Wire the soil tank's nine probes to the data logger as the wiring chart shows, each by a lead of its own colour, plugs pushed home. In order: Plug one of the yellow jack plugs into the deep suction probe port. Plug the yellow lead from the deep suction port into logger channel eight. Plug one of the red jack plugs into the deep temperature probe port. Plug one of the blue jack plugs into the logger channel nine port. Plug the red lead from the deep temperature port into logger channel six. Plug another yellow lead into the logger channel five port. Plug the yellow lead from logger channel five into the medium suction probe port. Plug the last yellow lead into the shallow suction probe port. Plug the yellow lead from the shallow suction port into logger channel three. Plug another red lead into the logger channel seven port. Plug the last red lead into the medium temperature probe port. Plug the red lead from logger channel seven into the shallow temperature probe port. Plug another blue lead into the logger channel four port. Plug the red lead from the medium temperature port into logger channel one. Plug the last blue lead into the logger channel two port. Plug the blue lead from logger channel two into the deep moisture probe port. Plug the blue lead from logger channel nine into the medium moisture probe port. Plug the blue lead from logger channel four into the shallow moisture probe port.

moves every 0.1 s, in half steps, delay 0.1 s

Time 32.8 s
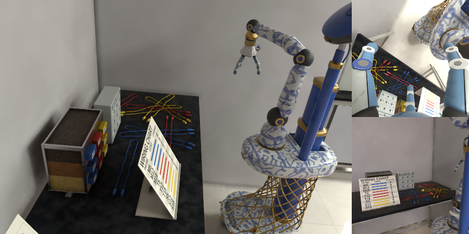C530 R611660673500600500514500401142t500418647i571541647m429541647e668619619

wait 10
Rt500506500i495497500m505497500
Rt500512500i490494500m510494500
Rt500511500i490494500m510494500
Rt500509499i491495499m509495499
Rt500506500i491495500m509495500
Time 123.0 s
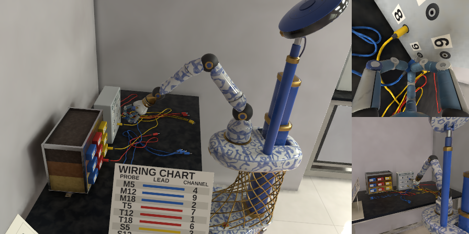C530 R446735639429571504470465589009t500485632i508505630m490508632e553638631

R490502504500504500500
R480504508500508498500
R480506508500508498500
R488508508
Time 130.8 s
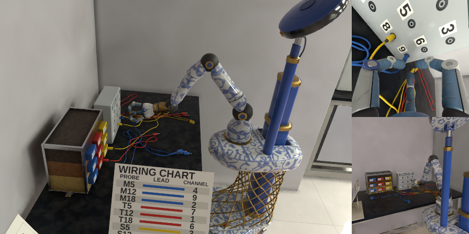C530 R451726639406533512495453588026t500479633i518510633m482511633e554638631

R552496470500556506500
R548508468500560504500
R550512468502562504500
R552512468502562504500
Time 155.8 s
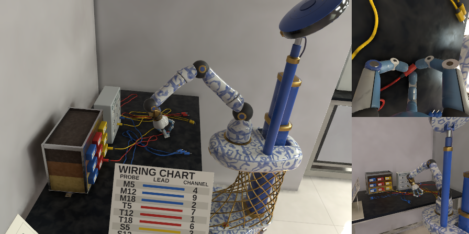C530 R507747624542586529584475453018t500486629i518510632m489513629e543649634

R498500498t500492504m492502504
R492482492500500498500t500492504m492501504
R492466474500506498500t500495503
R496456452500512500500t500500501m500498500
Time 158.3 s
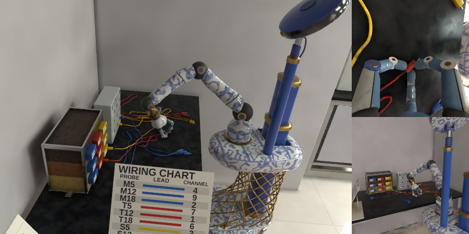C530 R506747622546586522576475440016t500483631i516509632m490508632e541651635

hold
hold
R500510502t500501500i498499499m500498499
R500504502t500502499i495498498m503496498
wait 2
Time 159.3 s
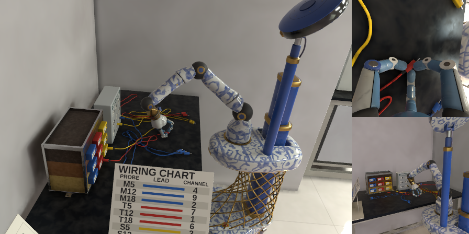C530 R506747622546586522576474440013t500483631i514508630m491507631e542651635

hold
Ri500500501m502496498
R500500500
R498488500
R496472500
R496464500t500502500i499500500m502497499
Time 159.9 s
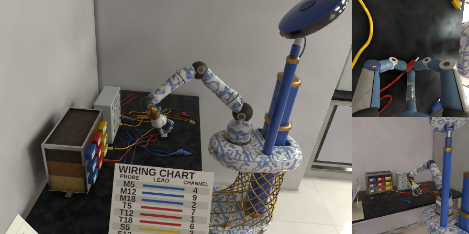C530 R505745622546586522576474440013t500483631i514508631m491507632e542651635

R496468498t500501500m501498499
R498482498
hold
R500498500
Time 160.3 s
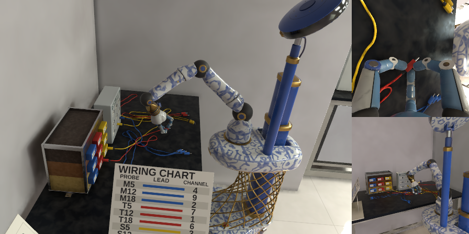C530 R505740622546586522576475440013t500483632i513508631m490507632e543649635

hold
R500496500
R500476500
R500454500t500502500m502497498
R494440502502490498500
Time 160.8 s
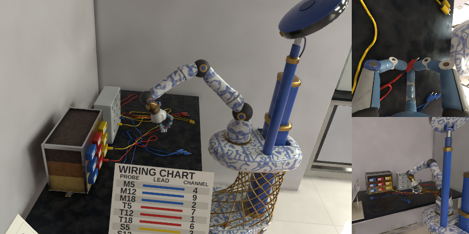C530 R504735622546586522576475440013t500483632i513508631m490507632e545647634

R486440504502476496500
R476456504502460496500
R470476506504448494500
R464484506506442494500t500502499i499499500m503497498
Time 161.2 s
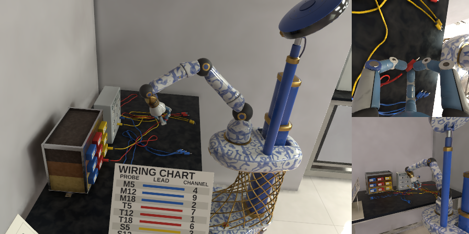C530 R501726624542585532587474458013t500484632i513508631m490507632e546645632

R464486508506440496500t500503499i498499500
R466486508506438498500t500503498m504496497
R466486508508440498500t500504498i498499499m505496496
R466486508508440498500
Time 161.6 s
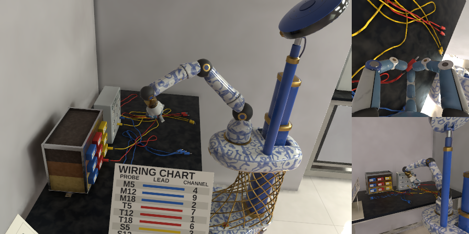C530 R493723626525583550596472499011t500484632i512507631m491507632e546645629

R466486510506440498500
R466484510506440498500m504495496
R468486510508440500500
R468486510508440502500e530474518
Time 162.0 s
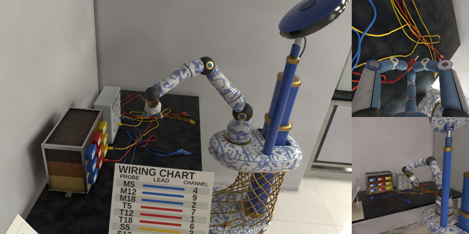C530 R484720629502580560587470538010t500485632i511506630m492508632e549642629

R468484510506440502500
R466486512506440500500i500500501
R468486510506440500500
R468486510504440502500
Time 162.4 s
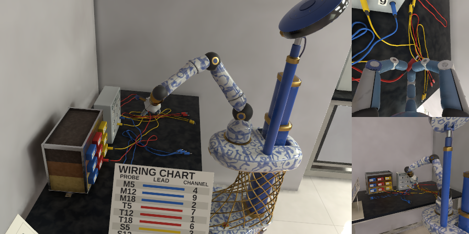C530 R475717631471577557558467574010t500485632i511506630m492508632e558635633

R468486514504440504500
R468488514504440504500
R468488514502440502500
R468488514502442504500e538488536
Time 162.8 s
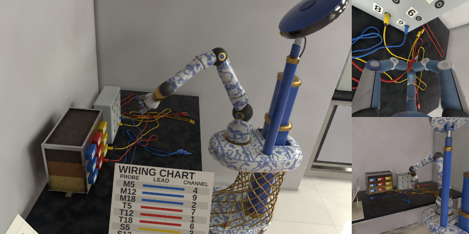C530 R467714634447575540522466592010t500485632i511506631m492508632e567630638

R468488516502440504500
R466490516500440504500
R460494516500442504500
R444512514500456504500
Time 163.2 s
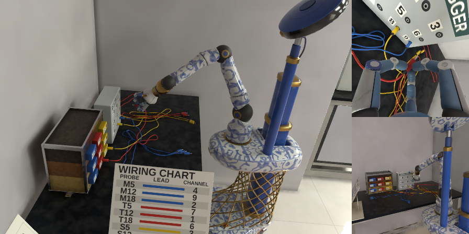C530 R460712636434572518487465593010t500485632i511506631m492508632e572630645

R432532514498470504500i500501501m503494496
R438538508498484502500
R456530504
R478518502
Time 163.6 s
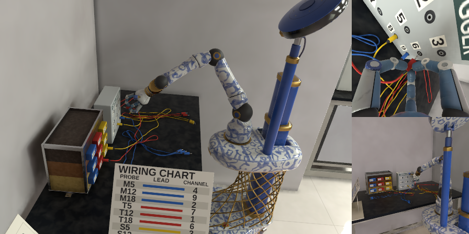C530 R448717638430571505470465589011t500484632i511507631m491507632e564639656

R492508502
Ri501501501m503494497
R500498500t500502498i502501501m502495497
R498500502
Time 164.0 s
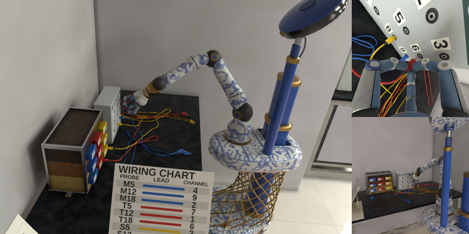C530 R446719638430571505470465589011t500484632i511507631m491507632e561641656

R490504508500502500500m503495497
R484508514498504500500
R484510514
R490510510500502498500t500503499m502496497
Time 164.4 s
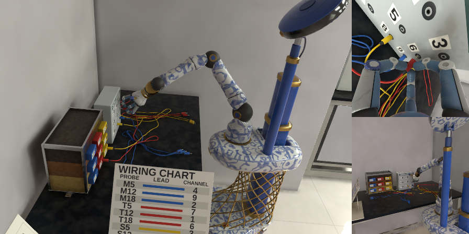C530 R444720640430571505472466590012t500484632i513508632m491507632e560642657

R492508508
R494508506
R494502502
R496496498i499499499m502496498
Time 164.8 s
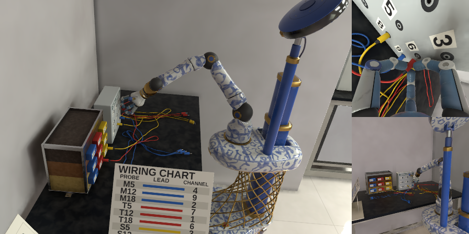C530 R442722642431572506472466590012t500484632i513508632m491507632e558645658

R496494496
R496494498
hold
Ri499499500m504496497
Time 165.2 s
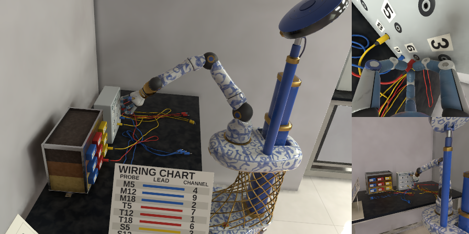C530 R442721641431572506472466590012t500484632i512507631m490507633e557645658

Ri498499499
Rm505496496
R498500500500500502500t500505497i497498498m506495495
R498498498500500506500t500508496i494496496m510493492
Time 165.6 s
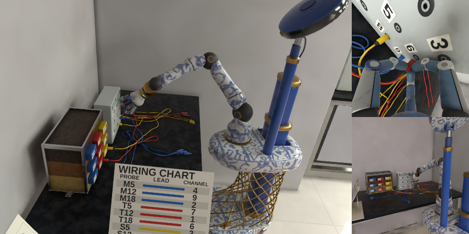C530 R442721641431572506472466590011t500484632i510506630m490507633e557645658

R496498498500500508500t500510494i492495494m512491489
R496498498500500510500
R496498496500500512500t500510494i496498498m513489489
R496496496500500512500i498499500
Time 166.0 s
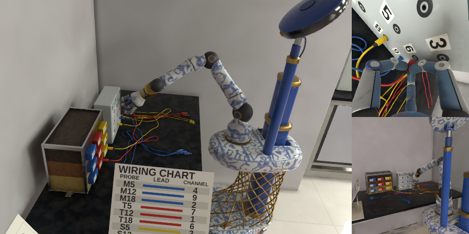C530 R441721641426567506475464590006t500485632i505503626m491508632e558643656

R494496496500498510500
R494498498500498510500
R496498496500500510500
R496498496500500506500i498500500m513489487
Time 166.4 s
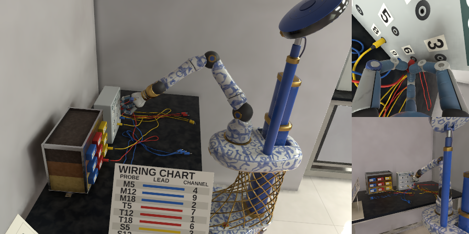C530 R440720641421561507478461589006t500485632i505503627m491508633e559643655

hold
hold
hold
R498498500t500505497i499500501m507494494
R500498500t500500501i499500500m501500500
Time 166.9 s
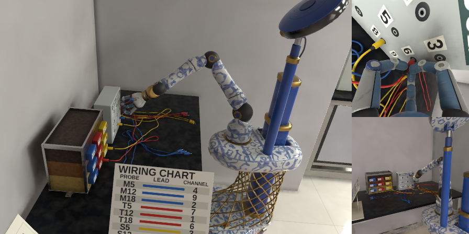C530 R440720641420560507478461589006t500485632i505503627m491508633e559643656

R500502500502498506500t500499500i501501500m499500500
R500504500502498512500t500498500i502501500m499501500e500514524
R502508500500498516500t500497499i503501500m498501499
R502506498500498518500t500497499i503502500m497501499
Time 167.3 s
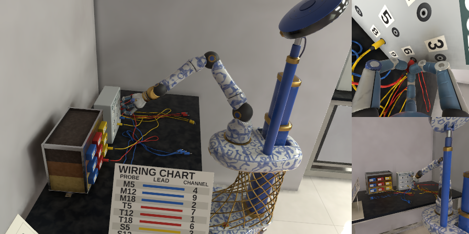C530 R440720641418557507479459589008t500484633i505504627m490508633e559644658

R500506498502498518500t500497500i503502500m497502500
R500506498502498518500t500499500i505503502m496502500
R500506498500498516500i506503504m497500500
R500506498500498516500t500501500i506503504
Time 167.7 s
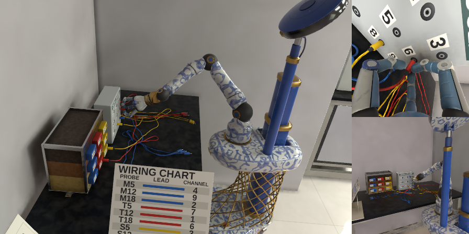C530 R440721640411545507484455588017t500481632i510506628m486511633e558653669

R500506498500498516500i504502503
R502506500500498516500
R502502500
R500500498500500504500i501501501
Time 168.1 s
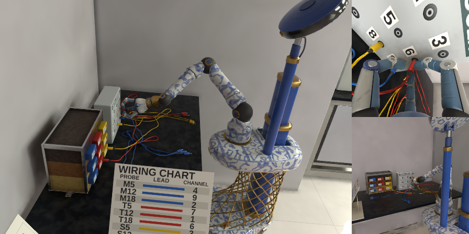C530 R440721641407536506488454588020t500481632i515509631m485510633e558659674

hold
Rt500503501i499499501m502498500
Rt500505501i496498501m504497500
Rt500505500i496497500m504497500
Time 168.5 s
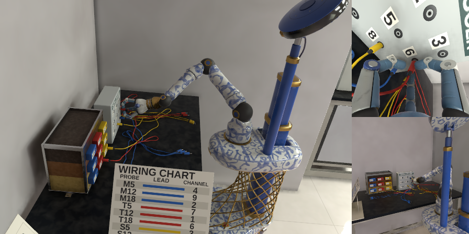C530 R440721640406534506489453588020t500482632i515509632m485509633e558660675

Rt500505500i495497500m505497500
Rt500505499i500500499m500500499
Rt500505500
Rt500505496i490495493m510495493
